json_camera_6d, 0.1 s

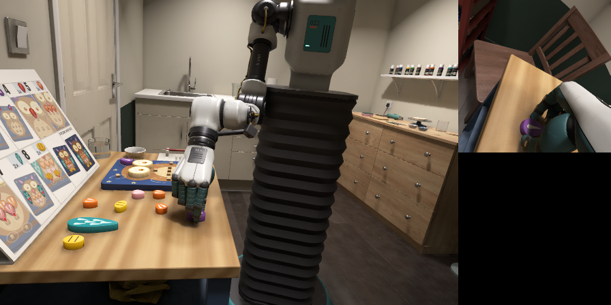R -64 126 573, -9 96 28, -11 27 -96, 14, tips 15 26 125, 15 65 126, 7 43 74, -10 40 66, -22 40 59. Base. Camera 305, 9 -95 -28
{"arm": {"position": [-0.064, 0.126, 0.573], "rotation": [0.990, 0.120, -0.080, -0.110, 0.269, -0.957], "gripper": 0.014, "thumb": [0.015, 0.026, 0.125], "index": [0.015, 0.065, 0.126], "middle": [0.007, 0.043, 0.074], "ring": [-0.010, 0.040, 0.066], "little": [-0.022, 0.040, 0.059]}, "base": [0.000, 0.000, 0.000]}

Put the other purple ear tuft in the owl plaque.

{"arm": {"position": [-0.064, 0.127, 0.573], "rotation": [0.990, 0.119, -0.080, -0.110, 0.270, -0.957], "gripper": 0.000, "thumb": [0.015, 0.035, 0.123], "index": [0.016, 0.056, 0.123], "middle": [0.007, 0.043, 0.071], "ring": [-0.010, 0.040, 0.063], "little": [-0.021, 0.040, 0.056]}, "base": [0.000, 0.000, 0.000]}
